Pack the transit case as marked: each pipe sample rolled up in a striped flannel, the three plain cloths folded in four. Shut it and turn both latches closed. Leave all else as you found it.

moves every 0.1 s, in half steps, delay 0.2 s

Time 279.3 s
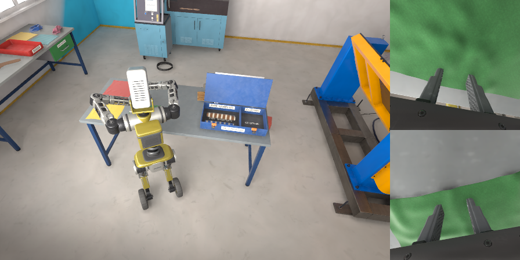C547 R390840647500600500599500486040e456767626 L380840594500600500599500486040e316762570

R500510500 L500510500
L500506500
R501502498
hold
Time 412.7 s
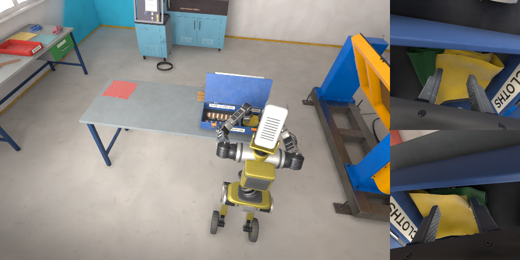C547 R647830587483593533484531406052e683803506 L624830591527593526516470594042e559802530

hold
hold
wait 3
R501472496496500502500 L498470496498500499500
R501444493493502502500 L495442493496500499500
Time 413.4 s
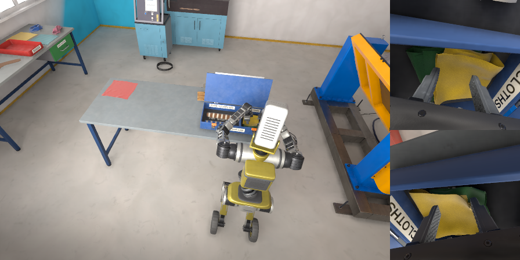C547 R646830587483593534484531406052e683803506 L624830591527593526516469594052e559802530

R504432493496502499500 L491432495
R510434495501502496500e498474512 L488434498500498503500e505472510
R515434497504502495500 L486434501505498504500
R518436497504500495500 L485434503506500505500
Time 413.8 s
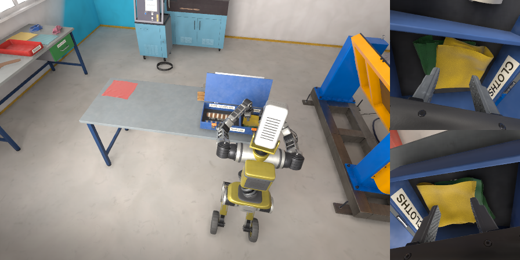C547 R647817586484594532483529406052e682796509 L622817590526593524516471594052e559796533

R523436498505502494500 L478436508506498505500
R524436499506502492500e517460504 L477438509509498505500e481458513
R527438499508502491500e524454502 L474438509510498503500e477458512
R528444500506502492500 L472442508509498505500
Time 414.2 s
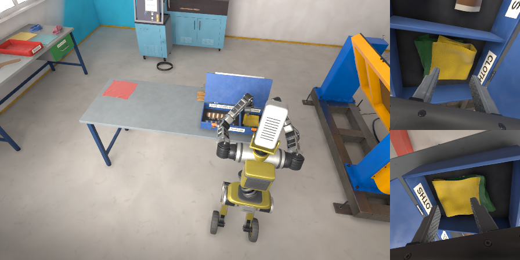C547 R652802585489593536483534407052e685789510 L618802591523593530516466593052e557788535

R518466500504502495500 L483466504
L495490503
R502500501
L500500500501500498500
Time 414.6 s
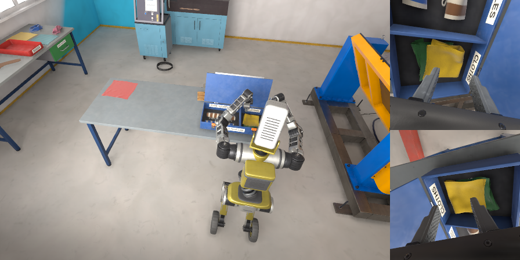C547 R656794585493592539484537409052e688784510 L614794592520592534516463592052e555783536

hold
hold
hold
B500500503
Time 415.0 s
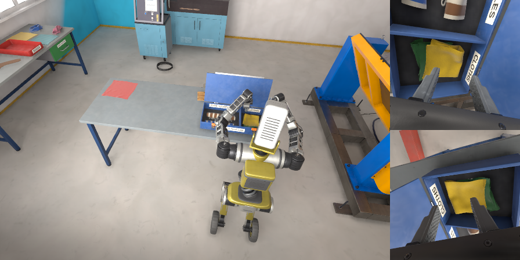C547 R656794585493592539484537409052e688784510 L614794592521592534516462591052e555783536

B500500509
B501500517
B502500524
R499500502 L499500502 B502500530
R497500500 B502500536
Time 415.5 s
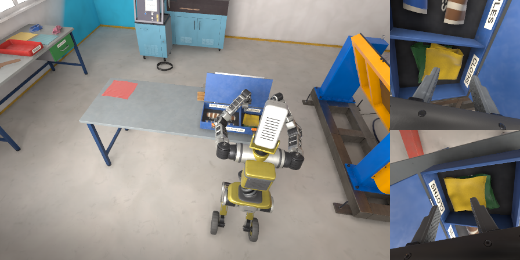C547 R651794587492592539487537408052e684784515 L608794593519592535512462592052e550783534

B503500542
B503500547
B503500552
R499500502 L498500499 B504500558
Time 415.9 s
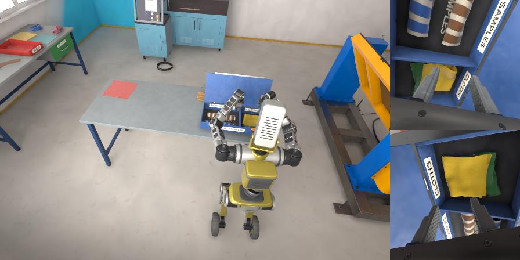C547 R633794593487592537498537407052e674783526 L590794594515592537501462593052e539783528

R499500502500498500500 B505500563
L497502500500498500500 B505501567
B504501571
R498498499 B504500574
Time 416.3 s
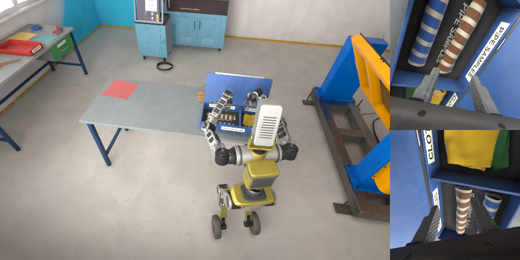C547 R604795598480592534516537408052e656783539 L562794590508592539484462591052e523783516

B505500577
B506500579
B506501581
B505501582
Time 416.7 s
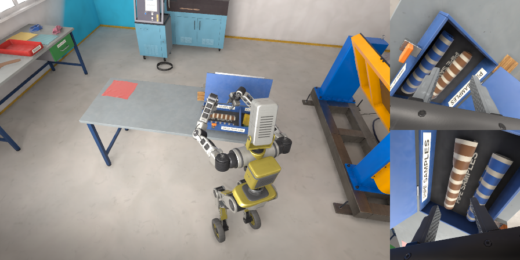C547 R568794596473592528536537415052e632783551 L529794579499592540463462585052e508783497

B505500582
B506500582
R500500500 B506500582
B505501582
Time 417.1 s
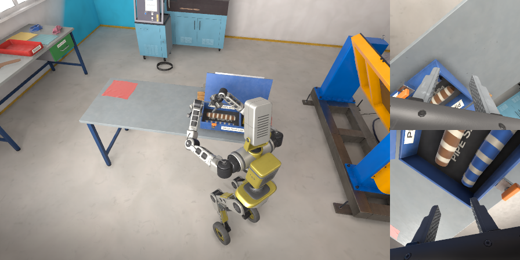C547 R530794584467592521557537427052e603783557 L496794558489592539443462573052e496783473

B505501580
B505500577
B505500575
B505500572
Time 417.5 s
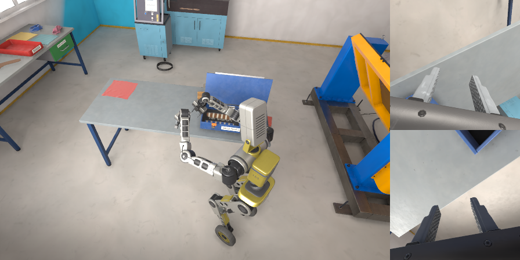C547 R496794564463592512573537443052e574783556 L470794530479592535426462556052e492783448

B505500568
R502500501 B504500563
B504501559
B504501554
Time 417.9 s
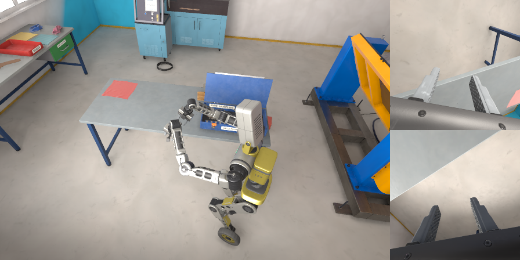C547 R472794540461592503584537460052e550783549 L454794501472592529416462539052e493783427

L500500500 B503500549
B503500544
B502500538
L499500502 B502500531
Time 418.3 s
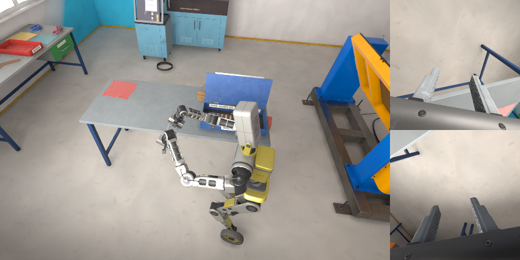C547 R458794519461592497589537474052e534783541 L446794478468592524411462525052e496783411

R502500501 B502500524
B501500518
R500500503 L500500503 B501500512
hold
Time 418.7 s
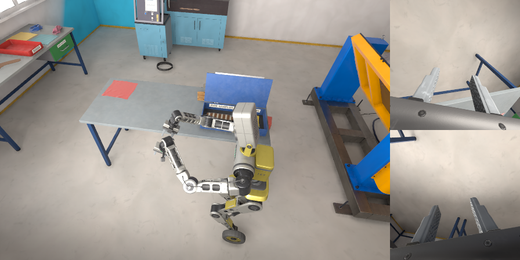C547 R451794507461592494591537483052e526783536 L443794465466592521409462517052e499783404

R500500503 B502500500
B507500499
B513500500
R497502500500502500500 B518500501
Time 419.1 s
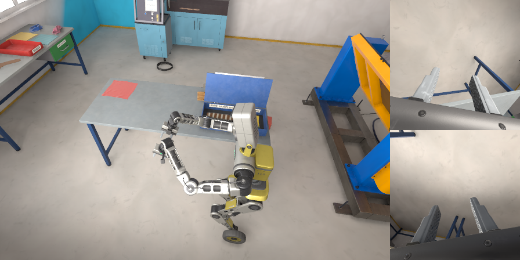C547 R450794505461592493591537484052e525783536 L443794463465592521409462515052e498783404

B523500501
B528500500
B533500500
B538500500
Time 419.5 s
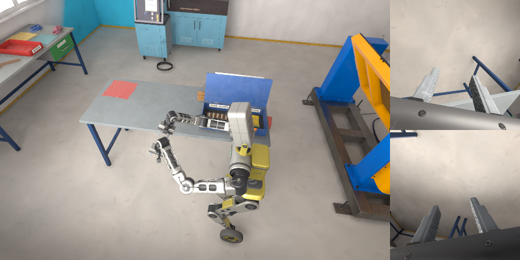C547 R442794507461592493591538483052e515784538 L434794464465591521409462515052e488783405

B543500500
B547500500
B550500501
B554500501
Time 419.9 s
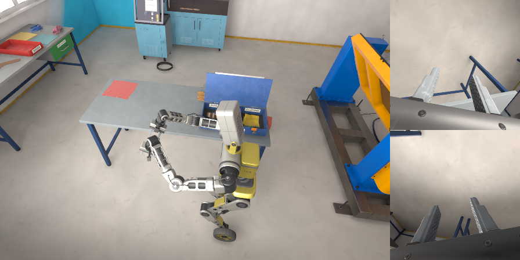C547 R424794510461592493591538483052e496784542 L417794468465592521409462515052e470783409

B558500500
B561500500
B564500500
B566500501
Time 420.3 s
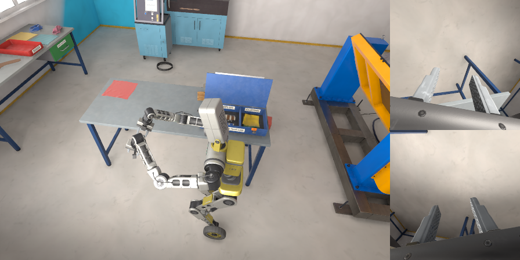C547 R400794514461592493591537483052e471784546 L392794472465592521409462515052e445783414

B568500501
B570500500
B571500500
B572500501
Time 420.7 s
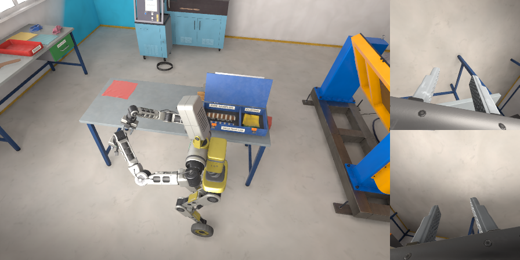C547 R370794520461592493591537483052e441783552 L363794478465592521409462515052e415783419

L500500500500502500500 B573500501
B573500500
B572500500
B571500500
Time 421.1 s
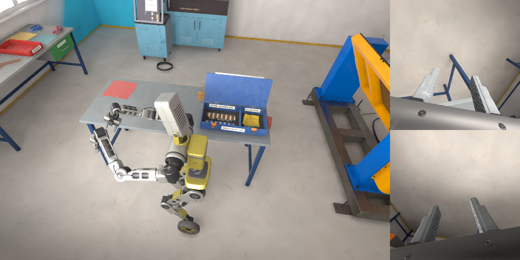C547 R339794526461592493591537484052e409783558 L331794484466592521409462516052e384783425

B571500501
B569500501
B567500500
B565500500
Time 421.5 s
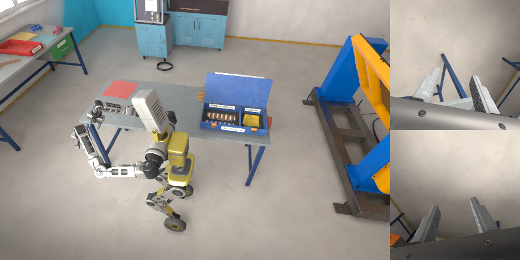C547 R307794531461592493591537484052e378783564 L300794489466592521409462516052e353783431

B563500500
B560500501
B556500501
B552500500
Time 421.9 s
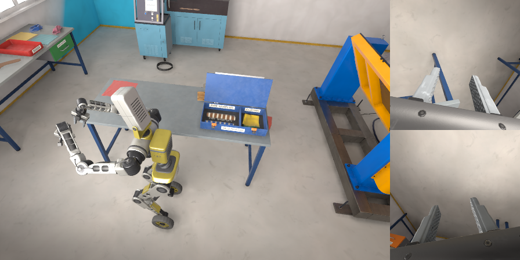C547 R279794537461592493591537484052e351783569 L272794494466592521409462516052e325783436

B549500500
B545500500
B540500500
B535500500
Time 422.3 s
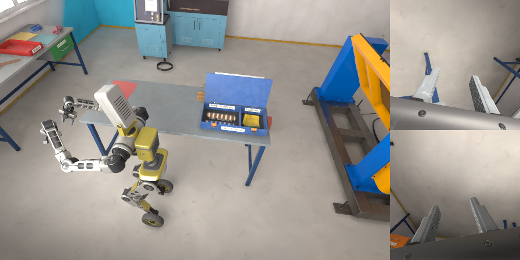C547 R256794541461592493591537484052e329783573 L249794498466592521409462515052e303783440

B531500500
B526500500
B521500500
B515500501
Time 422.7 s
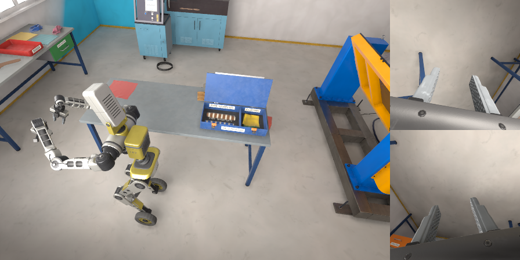C547 R242794543461592493591537484052e315783575 L235794501466592521409462515052e290783442

B510500501
hold
B503500496
B505500489
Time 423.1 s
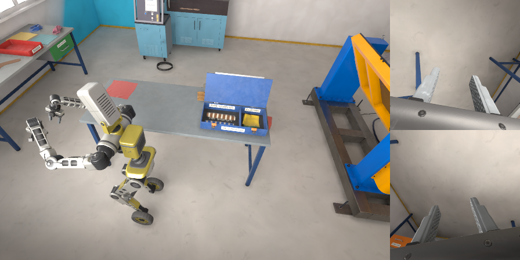C547 R235794544461592493591537484052e310783576 L229794502466592521409462515052e285783443

B509500479
L499502502 B514500469
B518499460
R500502503 B521499452
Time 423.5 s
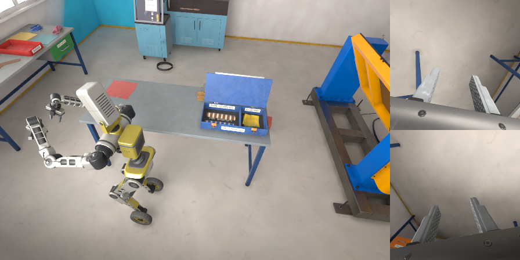C547 R236794551461592495590538480052e312784581 L227794509466592522410462519052e279783450

L500500503 B524499444
B528499438
B530498432
L499502502 B532498428
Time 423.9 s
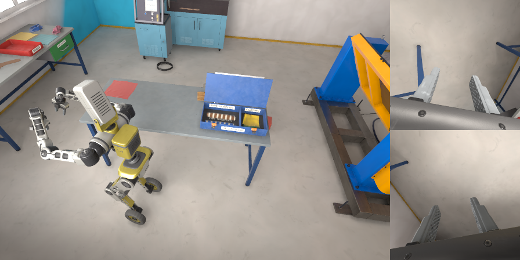C547 R237794576460592501586538466052e318784594 L222794536470592527414462533052e263783470

R502500501 B533498424
R502500501 L502500501 B534497422
B534497422
B534498422
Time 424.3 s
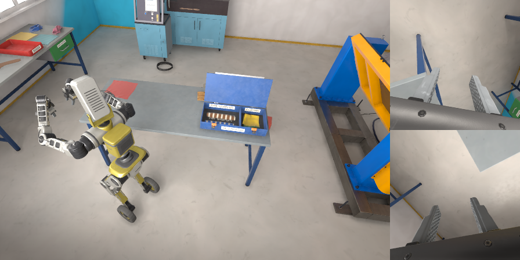C547 R246794611462592510576537447052e329784610 L222794575477592533423462552052e247783503

B533498424
B532498427
B530498431
B528498436
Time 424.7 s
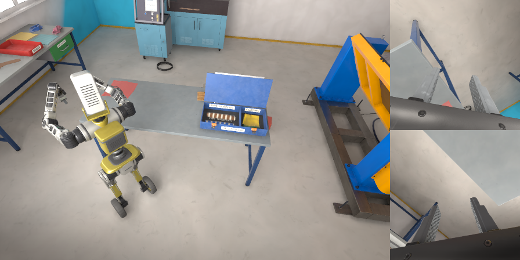C547 R264794644465592519562537431052e344784624 L232794615486592537438462569052e239783538

B525498443
L498500499 B522499450
R498500499 B518499458
B514500467
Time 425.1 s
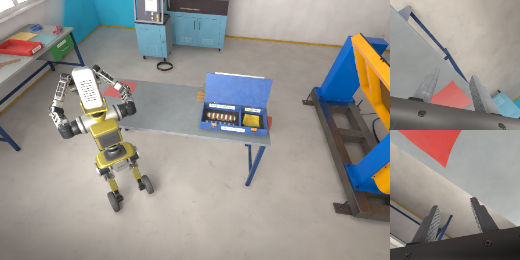C547 R284794667469592525547537420052e358784631 L247794645493592539452462579052e239783566

R498498499 L498498499 B510500477
B506500486
R497500497 L497498497
R498500499
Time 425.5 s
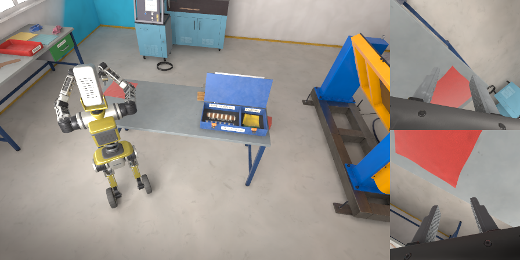C547 R294794676472592528540537416052e364784634 L256794657497592540460462583052e240783578

hold
hold
hold
R504502501501496496503 L491500492496512505500
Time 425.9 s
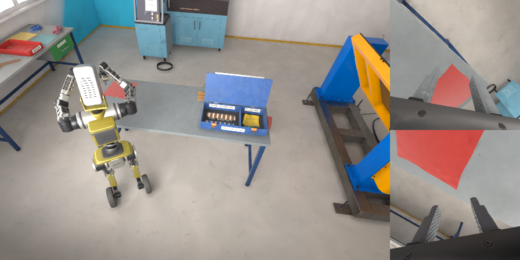C547 R294794676472592528540537416052e364784633 L256794657497592540460462583052e240783577

R509504505502492491507 L480500483494526508500
R510506506502490488500 L477500481492530509500
R512506505503490487503 L478502479492530509497
R512506505505490488500 L480502480491528511500e481484489
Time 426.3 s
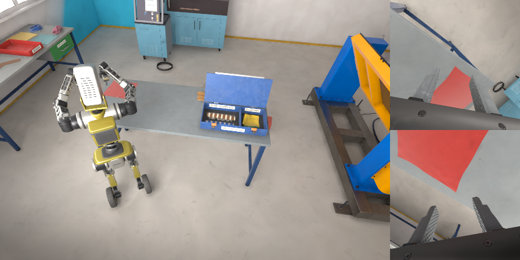C547 R296795677476593527546536419059e364782634 L253794655498593537475464590052e238782576

R510508506503490490503 L480502480491528511500e479480488
R509508505502490488500 L481500482491530508500e477478483
R509508505502490488504e503490503 L483502480491530508500e480480483
R509508505503490490500e506490502 L483502480492528509500e480482486
